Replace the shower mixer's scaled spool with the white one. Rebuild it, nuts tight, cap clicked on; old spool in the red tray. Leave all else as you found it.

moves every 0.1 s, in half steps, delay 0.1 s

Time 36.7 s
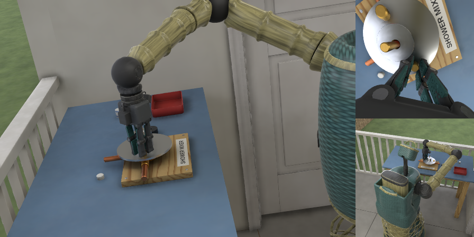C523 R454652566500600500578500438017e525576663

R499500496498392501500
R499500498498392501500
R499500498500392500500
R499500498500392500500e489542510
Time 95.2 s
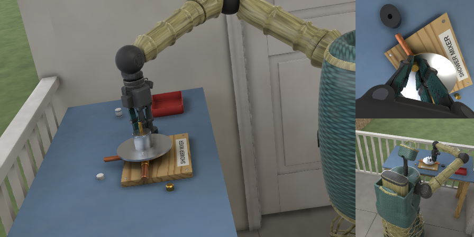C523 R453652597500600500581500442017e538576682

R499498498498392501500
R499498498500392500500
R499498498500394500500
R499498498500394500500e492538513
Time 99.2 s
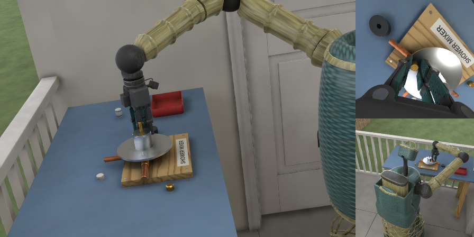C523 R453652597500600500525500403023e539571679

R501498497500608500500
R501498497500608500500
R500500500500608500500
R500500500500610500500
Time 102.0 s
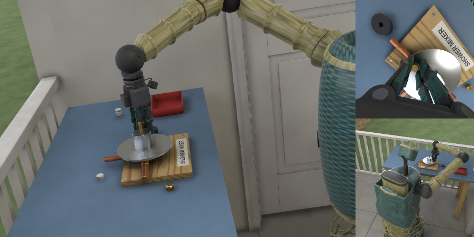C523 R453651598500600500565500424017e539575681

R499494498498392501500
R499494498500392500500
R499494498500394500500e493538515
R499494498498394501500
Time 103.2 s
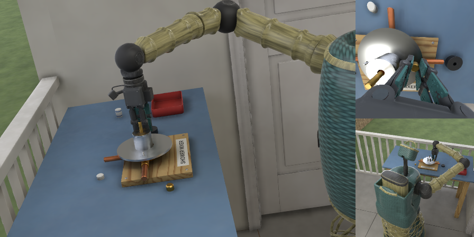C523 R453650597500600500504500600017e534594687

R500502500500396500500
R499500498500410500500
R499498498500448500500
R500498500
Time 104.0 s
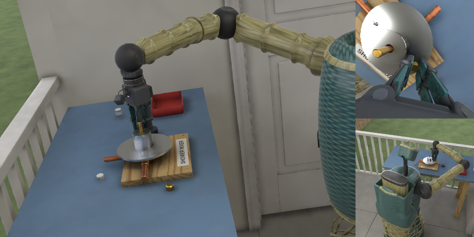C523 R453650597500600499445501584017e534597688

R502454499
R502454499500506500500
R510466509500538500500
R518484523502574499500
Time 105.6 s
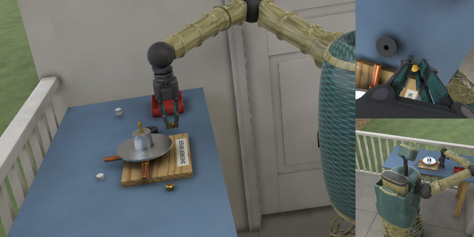C523 R475661626500600500600500504017e562591709

R500530500
R500520500
R499510498
hold
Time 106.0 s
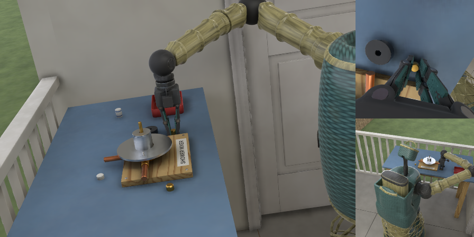C523 R475667627500600500600500501017e562594709

hold
R499502498500500500518
hold
hold
hold
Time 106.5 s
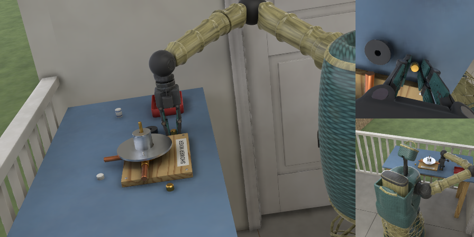C523 R475667627500600500600500501036e561594709

R502482499
R502454499
R495428487500500500535
R484414465e481464475
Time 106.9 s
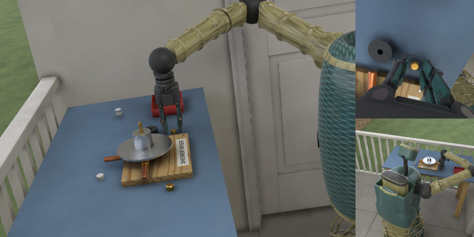C523 R475661627500600500600500501035e562590708

R472418442e461462459
R464428426e448458446
R460436414e440458436
R458444409e436464431
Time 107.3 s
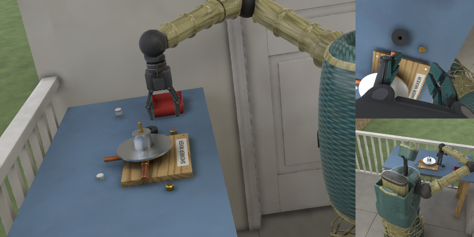C523 R468644613500600500600500501070e552581697

R455452405
R455456405
R455464405
R458478409
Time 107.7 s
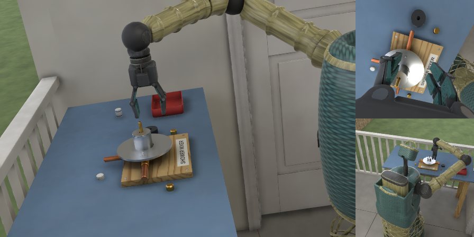C523 R459634593501600500600499501070e538574680

R468508431
R485544467
R496564495
R499564504
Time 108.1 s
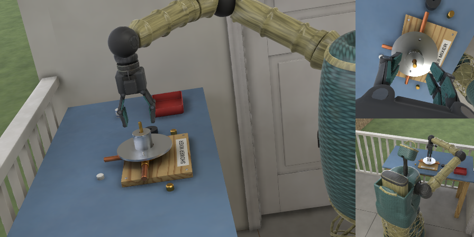C523 R454638581501600500600499501070e532576673

R501552502
R500536500
R502520499
R502510499
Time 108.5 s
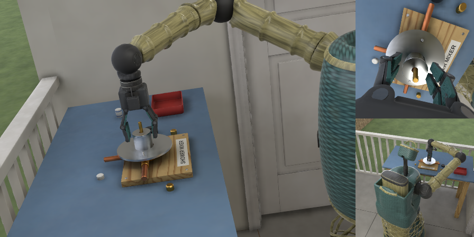C523 R453647582500600500600500501070e530579674

hold
hold
R500498500500500500460
R500498500500500500460
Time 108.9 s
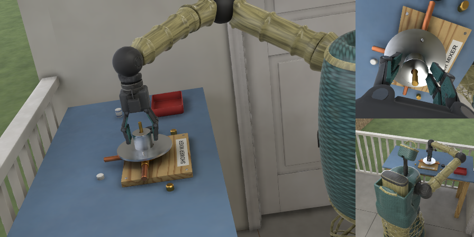C523 R454649582500600500600500501070e530580674

R500500500500500500460
R500500500500500500460
R499500498500500500490
R499500498500500500490
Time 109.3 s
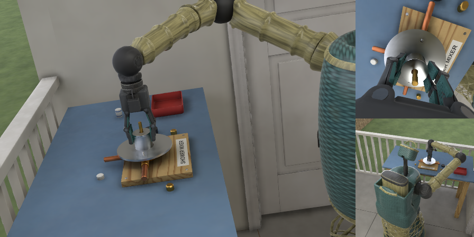C523 R454648582500600500600500501054e530580675

R502500499500500500490
hold
hold
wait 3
R499472498
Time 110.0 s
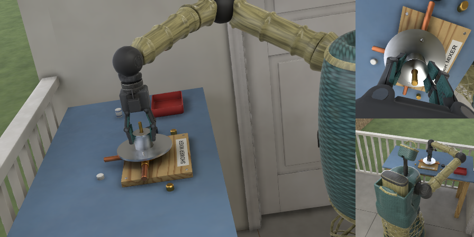C523 R454648582500600500600500501054e530580675

R499442498
R502422499e511474494
R500414500
R500412500
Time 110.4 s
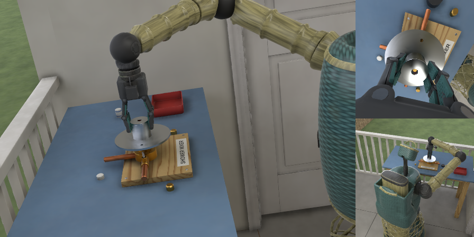C523 R454634582500600500600500501054e533575673

R494416502
R466438518
R431466538
R410492552
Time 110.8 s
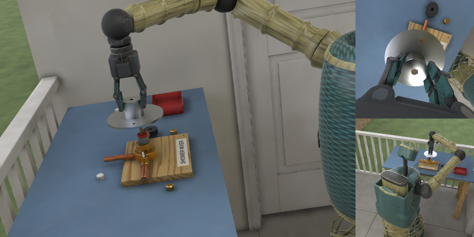C523 R446621586500600500600500501054e532571670

R407508555
R407522555
R408538552
R415554548
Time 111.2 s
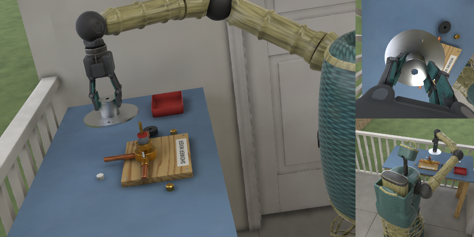C523 R429624596501600499600499501054e527575666

R424566543
R438582536
R452594527
R472594516
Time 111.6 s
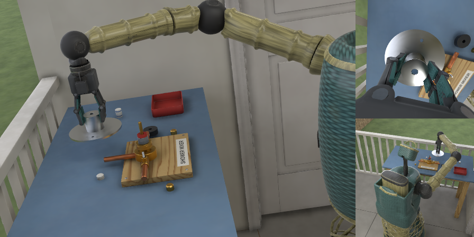C523 R412642605501600499600499501054e519588662

R485586507
R496566501
R500544500
R502528499
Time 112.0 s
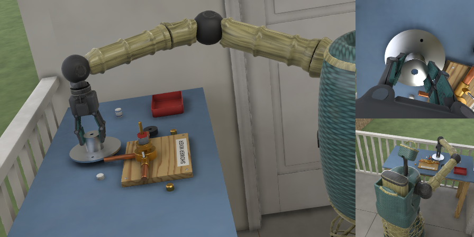C523 R410656606500600500600500501054e517594663

R502518499
R500508500
hold
hold
R499504498500500500516
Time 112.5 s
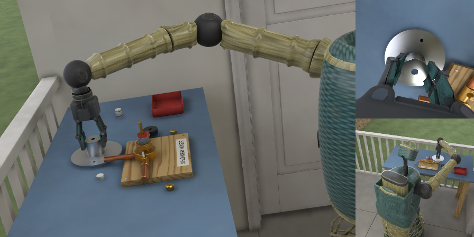C523 R410660606500600500600500501054e517596663

hold
hold
hold
R502482499
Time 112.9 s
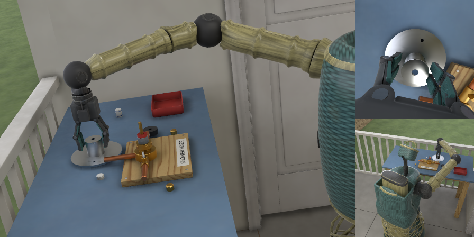C523 R410660606500600500600500501070e516596663

R502452499
R505436496500522500500
R514442491500560500500
R525458485500586500493
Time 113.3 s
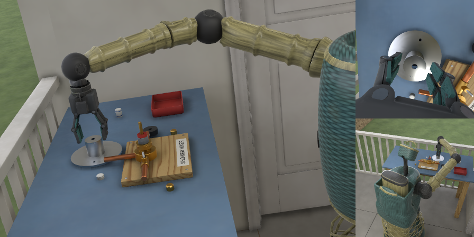C523 R411651606500600500599500488070e518590663

R532464483500594500500e521444499
R537468479500594500500
R540470474499594498500
R543474473499592498500
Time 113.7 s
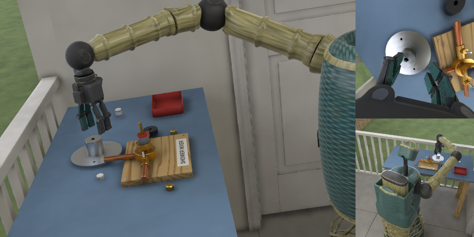C523 R418643602499600500569500427063e523579663

R546474474499592498500
R548474473500594500500
R549476471500594500500
R551478470499596498500
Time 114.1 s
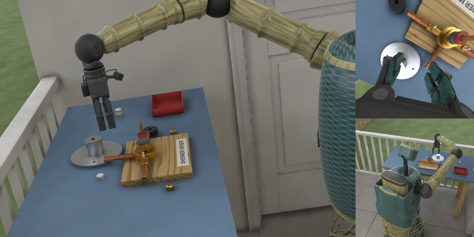C523 R428638596499600500506500400063e529567662

R551478470499598498500
R551478470499598498500
R549482471500598500500
R549484471500600500500
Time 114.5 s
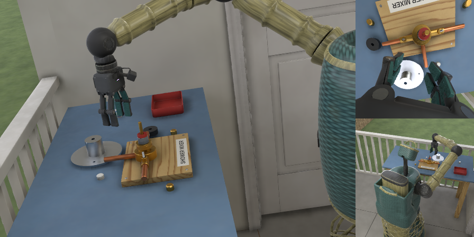C523 R439634590500600500438500422063e537554659

R549486471499602498500
R545488472499604498500
R540492476500606500500e540434450
R533498478500602500500e538438445
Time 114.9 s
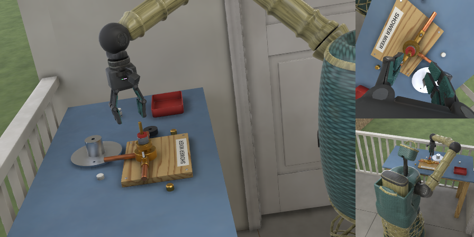C523 R449631584500600500401500487063e545540650

R526508483500592500500
R512532492499556498500
R504556499499520498500
R499568503
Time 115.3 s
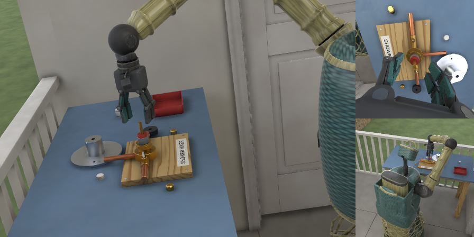C523 R454634581500600500408500539063e549534643

R500566500
R501556497
R500550500
R500538500
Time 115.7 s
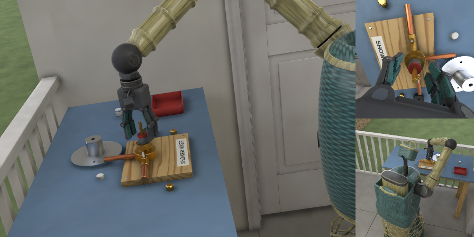C523 R454649581500600500408500540063e543539642

R500524500500500500460
R499510498501500502460
R500504500501500502460
R502500499500500500460
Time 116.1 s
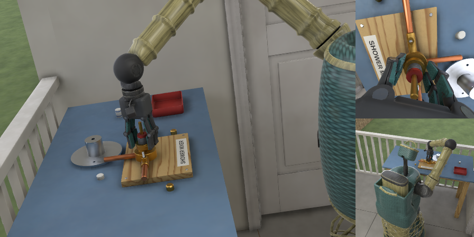C523 R453654582500600500408500540047e542540642

R502500499500500500490
R502500499500500500490
R502500499500500500490
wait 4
R502500499500454500500
R502500499500408500500
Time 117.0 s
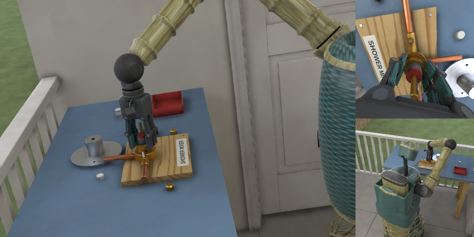C523 R454654582500600501407500537047e541541644

R501500497498388501500
R499500498498386501500
R499500498500386500500
R497500499500386500500
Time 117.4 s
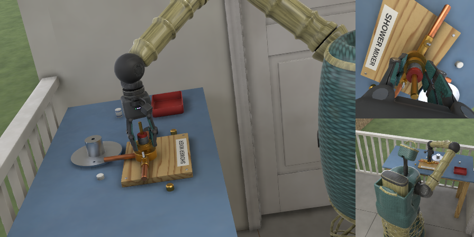C523 R454654582500600501406500467046e539549654

R497500499499386498500
R497500499497386499500
R497500499498386501500
R497500497498388501500
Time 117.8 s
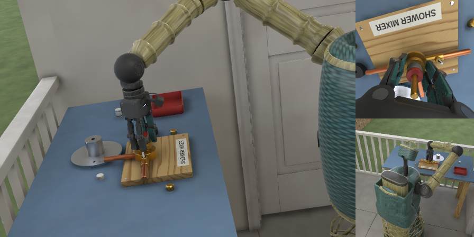C523 R454654582501600501472501404046e534563665

R497500497498390501500
R497502497498390501500
R497502497498392501500
R497502497498392501500
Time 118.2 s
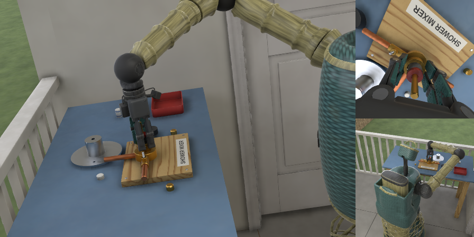C523 R454653582500600501550501414046e532571670

R497502497497392499500
R497502497497392499500
R499502496497392499500
R499502496497392499500
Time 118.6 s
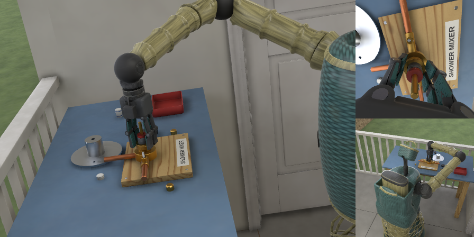C523 R454653582500600501594500466046e531577673

R499502496497390499500
R499502496499390498500
R499502496500392500500
R501502496500392500500
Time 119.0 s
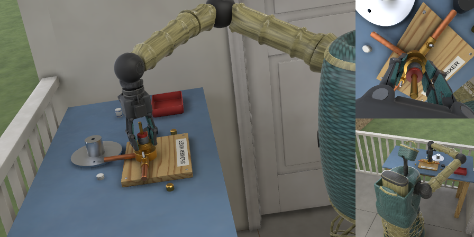C523 R454653582500600501585500553046e529586676

R501502496499392498500
R501502496499392498500e489536506
R501502496500392500500
R501502497500392500500
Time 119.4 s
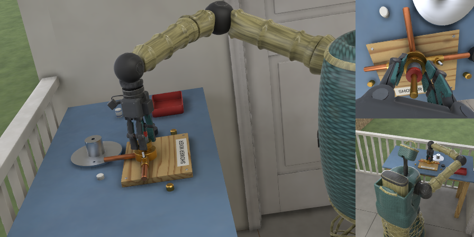C523 R454653582500600500532500595046e527591677

R501502497500404500500
R501502497500444500500
hold
hold
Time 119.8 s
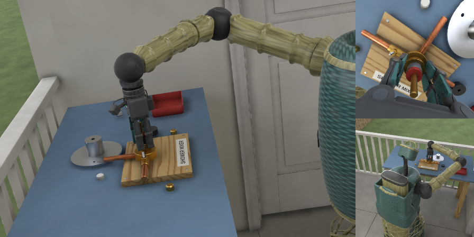C523 R454653582500600500470500595046e526596678

R500500500
hold
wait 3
R499500498500500500510
R499500498500500500508
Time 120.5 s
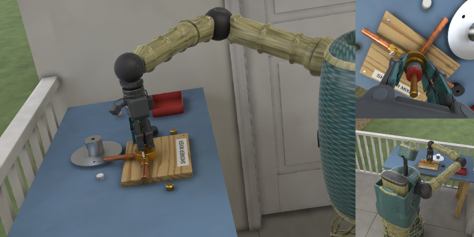C523 R454653582499600500469500595051e526596678

hold
hold
R502500499500524500500
R502500499499566498500
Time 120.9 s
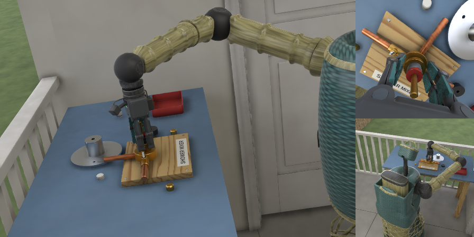C523 R454653582500600500475500597054e527595678

R500500500499594498500
R500500500500604500500
R500500500500606500500
R499498498500608500500
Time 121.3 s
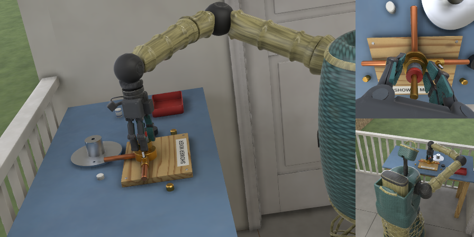C523 R454654582500600500547500588054e528589677

R499498498500608500500e504478492
R500498500500606500500
R502500499499606498500
R502500499500606500500
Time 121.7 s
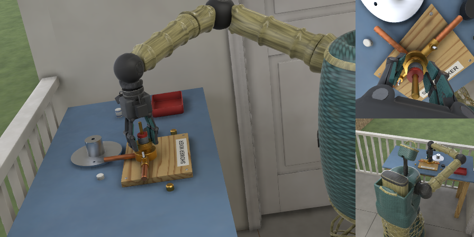C523 R453654582500600500593500537054e529585676

R499498498500606500500
R500498500500608500500
R500500500500608500500
R501500497500606500500
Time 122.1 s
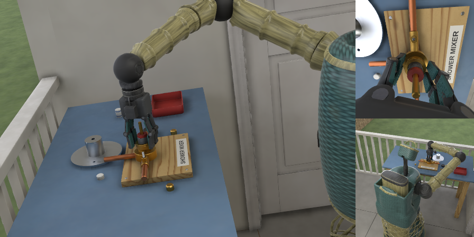C523 R453654582500600500591500459054e530578673

R501498497500606500500
R500498500500606500500
R500500500500606500500
R500500500500608500500
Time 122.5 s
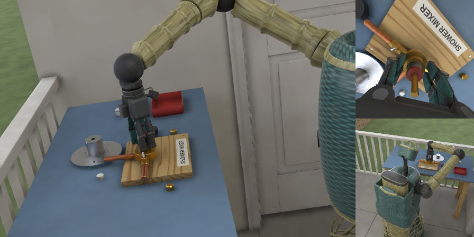C523 R454654582500600500525500403054e533567668

R499498498500610500500
R502498499500612500500
R502498499500612500500
R499498498500612500500
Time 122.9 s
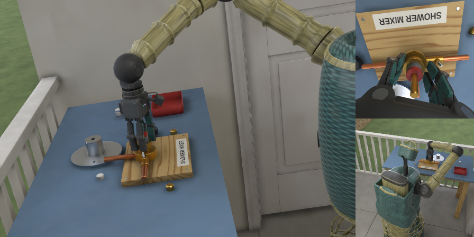C523 R454654582501600500445500416054e536557661

R499498498500612500500
R499500498500612500500
R500500500500610500500
R500498500500578500500
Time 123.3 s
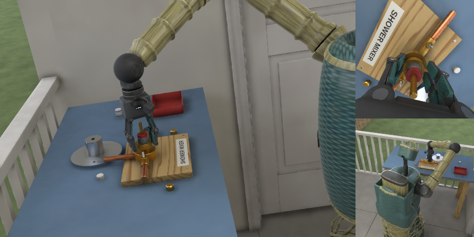C523 R453654582500600500401500484054e539547651

R500498500500534500500
hold
R500500500
hold
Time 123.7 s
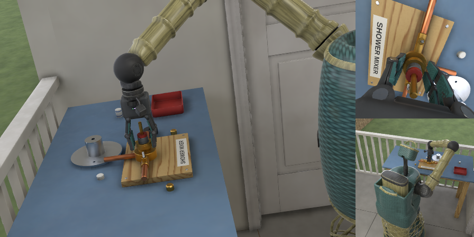C523 R453654582500600500400500500054e540545649

hold
R500500500500500500460
R500500500500500500460
R500500500500500500460
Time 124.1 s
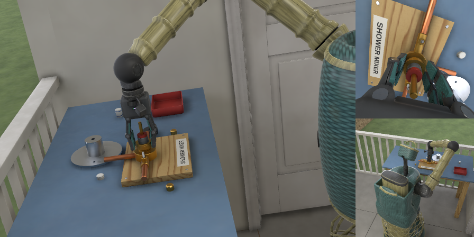C523 R454654582500600500400500499047e540545649

R499500498500500500490
R499500498500486500490
R500500500500444500490
R498500501501406502500
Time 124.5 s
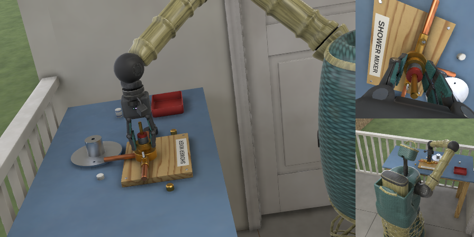C523 R454654582500600500400500491046e540545650

R498500501500388500500
R497500499500386500500
R497500499500386500500
R497500499500386500500
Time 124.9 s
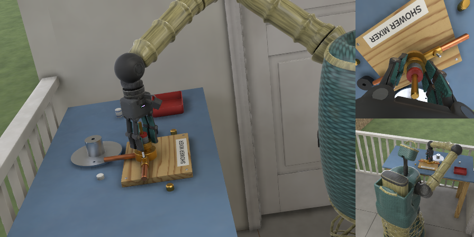C523 R454653582500600500447500415046e536558662

R496500499500386500500
R495500498500388500500
R495500498500390500500
R497500497498390501500
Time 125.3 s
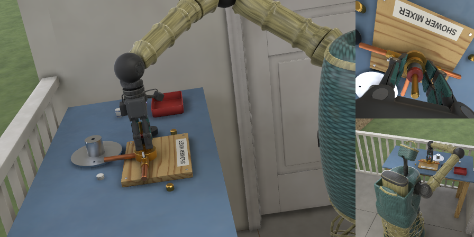C523 R454653582500600501516500401046e534565667

R497500497498392501500
R497500497498392501500
R497500497498392501500
R497500497498390501500
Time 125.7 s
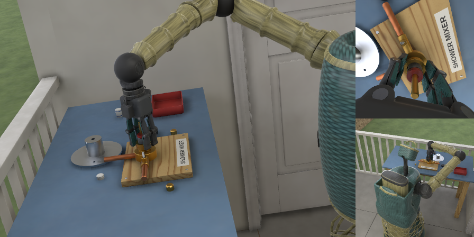C523 R454653582500600501587500451046e531576672

R499500496498390501500
R499500496500392500500
R499500496500392500500
R499500496500392500500
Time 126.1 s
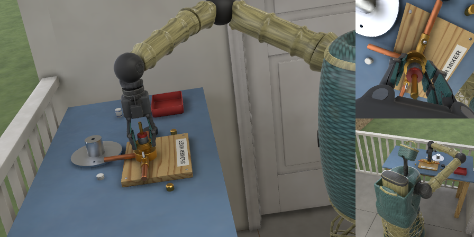C523 R454653582500600501598500519046e530581675

R499500496500392500500
R499500496500392500500
R501500496500392500500e491538510
R501500497500392500500
